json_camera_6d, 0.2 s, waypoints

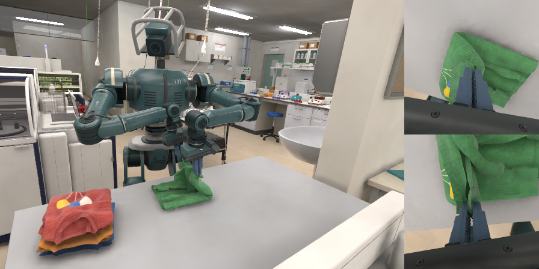R -89 101 953, 17 95 27, -83 28 -49, 6. L -17 137 841, 1 88 47, -84 26 -47, 3. Base. Camera 1292, 6 -96 -27
{"right": {"position": [-0.089, 0.101, 0.953], "rotation": [0.539, 0.139, -0.831, -0.826, 0.280, -0.489], "gripper": 0.006}, "left": {"position": [-0.017, 0.137, 0.841], "rotation": [0.536, 0.393, -0.748, -0.844, 0.260, -0.469], "gripper": 0.003}, "base": [0.000, 0.000, 0.000]}

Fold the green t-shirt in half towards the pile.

{"right": {"position": [-0.119, 0.125, 0.945], "rotation": [0.506, 0.138, -0.851, -0.822, 0.374, -0.428], "gripper": 0.007}, "left": {"position": [-0.047, 0.161, 0.831], "rotation": [0.510, 0.389, -0.767, -0.853, 0.342, -0.394], "gripper": 0.000}, "base": [0.000, 0.000, 0.001]}
